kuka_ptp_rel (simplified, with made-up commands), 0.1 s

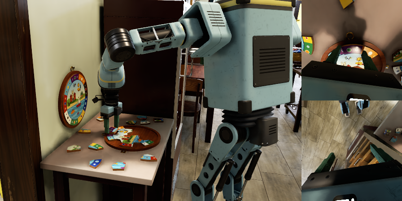R joints 156 9 -138 132 -51 38 -101, 286 -89 330, 0 0 -100, 0 100 0, 110. L joints 65 81 -99 98 75 -48 -128, 295 513 39, 0 0 -100, 47 -88 0, 63. Torso joints 504. Base. Camera -837 1025 569, 80 -52 -30, -53 -85 4

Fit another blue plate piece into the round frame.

L: PTP_REL {A1 -0.19, A2 -0.24, A3 -0.06, A4 -0.31, A5 -0.02, A6 0.25, A7 0.00}
L: GRIP(60.8)
